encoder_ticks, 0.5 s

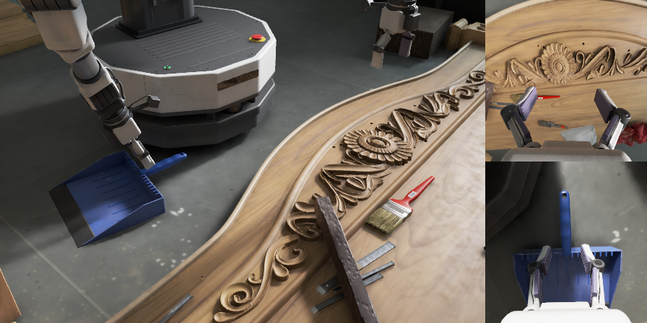R joints 92 35 126 144 -29 -89, 269 -301 91, 4 34 -94, 100 -10 0, 52. L joints 124 0 98 0 -26 0, 563 248 291, 0 0 -100, 0 100 0, 96. Torso joints 82. Camera 1189 -720 777, -63 51 -58, 63 78 -1
3096,2450,3478,3691,1720,1037,52,3461,2048,3169,2047,1757,2049,96,82

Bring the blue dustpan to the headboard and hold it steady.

3001,2339,3400,3635,1655,1182,52,3460,2048,3168,2047,1758,2049,96,82
